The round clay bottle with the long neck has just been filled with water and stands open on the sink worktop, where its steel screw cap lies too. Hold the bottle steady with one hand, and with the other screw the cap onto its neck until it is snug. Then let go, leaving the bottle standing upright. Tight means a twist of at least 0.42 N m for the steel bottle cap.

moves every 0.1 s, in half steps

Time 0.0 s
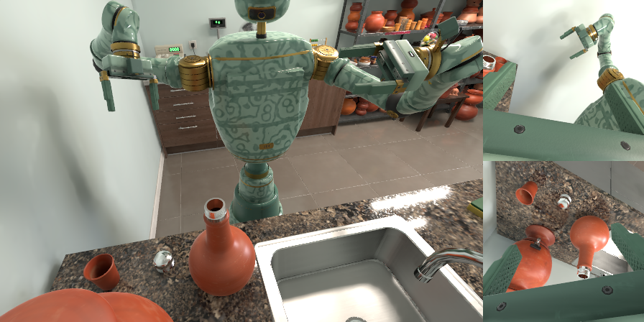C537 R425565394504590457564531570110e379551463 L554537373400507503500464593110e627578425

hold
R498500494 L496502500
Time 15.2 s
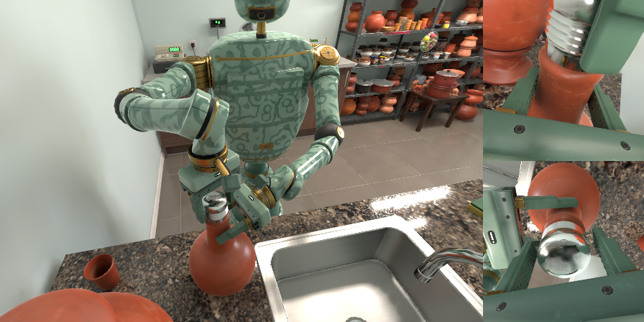C537 R482597332500600500435500424069e433558381 L479613330416521450449500586057e570602414

R500498500500398500500
R500498500500398500500
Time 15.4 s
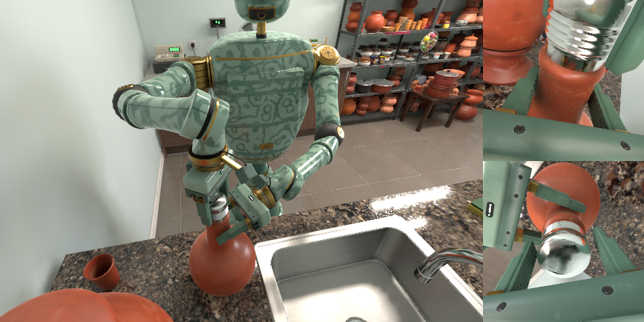C537 R482597332500600500469500405069e432556381 L479613330416521450449500586057e570602414

R500500500500398500500
R500500500500398500500
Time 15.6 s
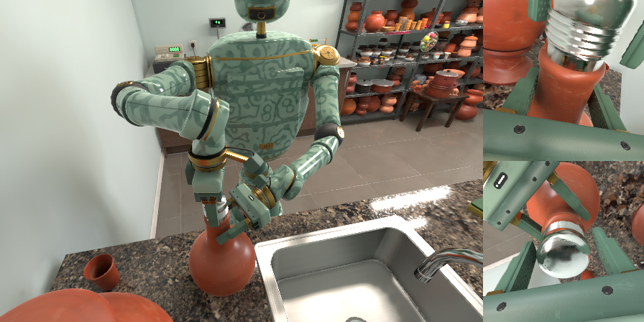C537 R482597332500600500508500400069e432554381 L479613330416521450449500586057e570602414

R500498500500400500500
R500500500500398500500
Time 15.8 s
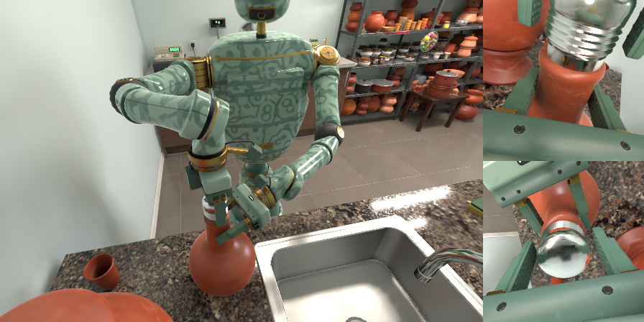C537 R482597332500600500546500411069e432552381 L479613330416521450449500586057e570602414

R500498500500398500500
R500498500500400500500
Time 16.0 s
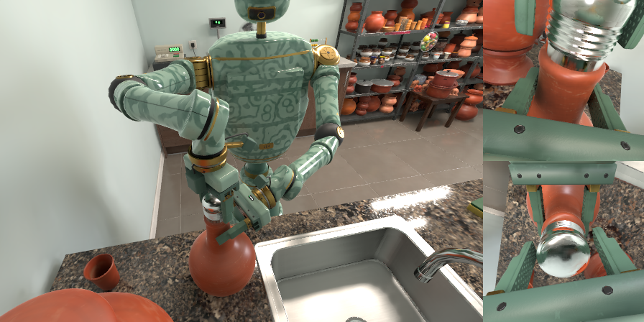C537 R482596332500600500576501435069e432550382 L479613330416521450449500586057e570602414

R500498500500398500500
R500500500500398500500
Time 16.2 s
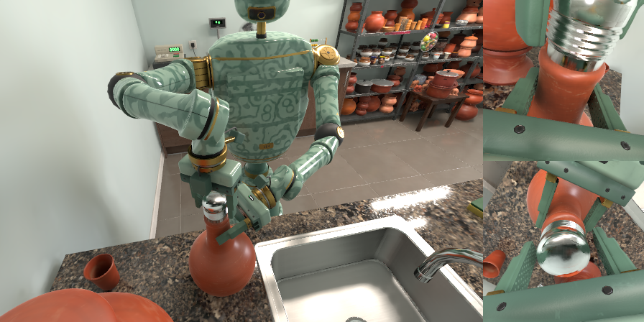C537 R482597332499600500595501469069e432548382 L479613330416521450449500586057e570602414

R500500500500398498500
R500500500500398498500
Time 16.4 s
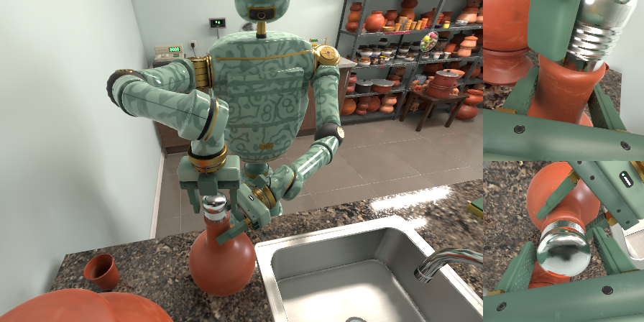C537 R482597332500600500600500498069e431547382 L479613330416521450449500586057e570602414

R500498500498398500500
R502498502498400500500
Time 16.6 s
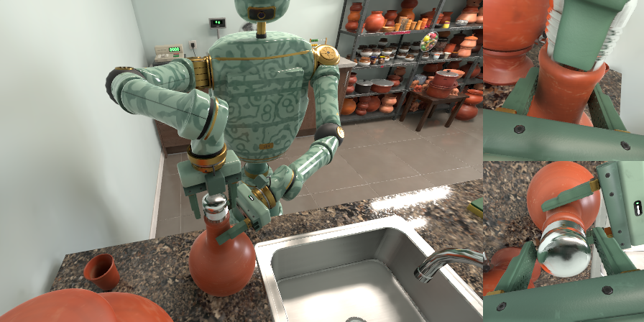C537 R482597332500600500589500546069e431546382 L479613330416521450449500586057e570602414

R502500500500400500500
R500500500500398500500
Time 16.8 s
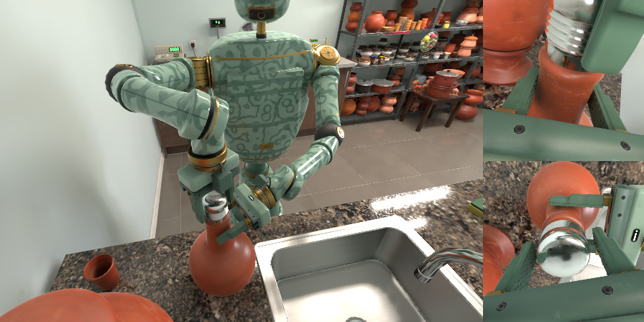C537 R482597332500600500565500576069e431544383 L479613330416521450449500586057e570602414

R500500500500404500500
R500498500500434500500
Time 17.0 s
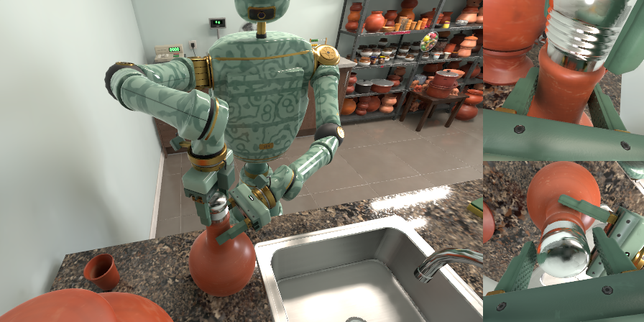C537 R482597332500600500536500593069e432543383 L479613330416521450449500586057e570602414

R500498500500464500460
R500500500500484500460
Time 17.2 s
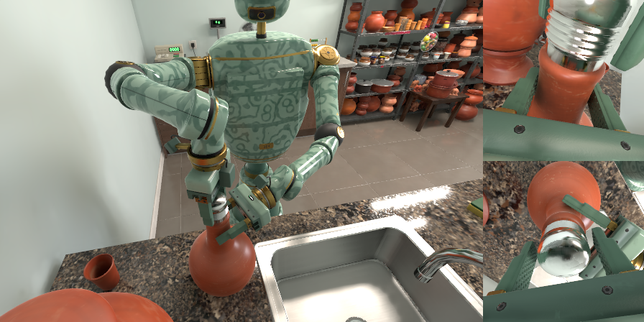C537 R482597332500600500526500597053e432543383 L479613330416521450449500586057e570602414

R500500500500496500460
R500500500500500500490
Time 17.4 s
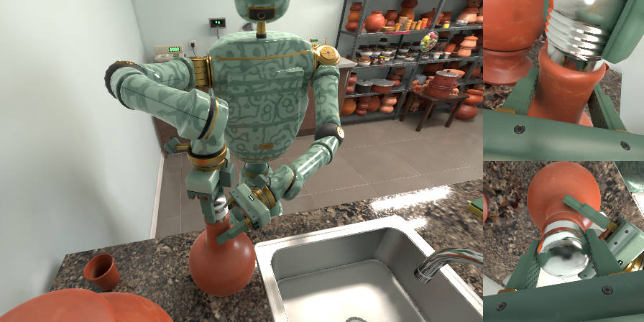C537 R482597332500600500525500597052e432543383 L479613330416521450448500586057e570602414

R500500500500506500490
R500500500500532500490
